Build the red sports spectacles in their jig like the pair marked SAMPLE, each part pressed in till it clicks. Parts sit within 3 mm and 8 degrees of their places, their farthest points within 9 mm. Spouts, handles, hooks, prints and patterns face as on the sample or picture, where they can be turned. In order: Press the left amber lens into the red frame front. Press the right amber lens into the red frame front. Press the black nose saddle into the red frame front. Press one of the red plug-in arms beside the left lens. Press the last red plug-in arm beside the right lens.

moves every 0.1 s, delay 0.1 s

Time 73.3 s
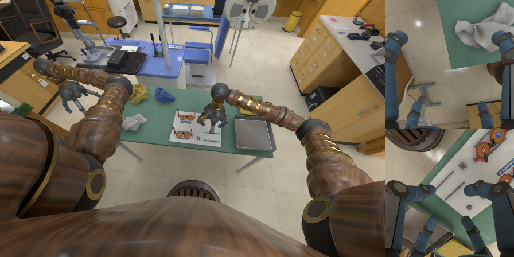C561 R525675351500600500514500599080t500450679i550500679m500550679r450500679e619616307 L316670386500600500589500546195t500610679i610500679m500390679r390500679e414599351

hold
hold
hold
hold
hold
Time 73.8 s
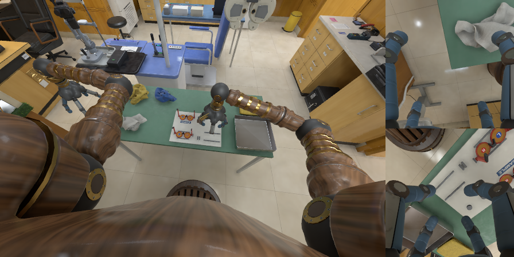C561 R525675351500600500514500599080t500450679i550500679m500550679r450500679e618616307 L316670386500600500589500546195t500610679i610500679m500390679r390500679e414599351

done
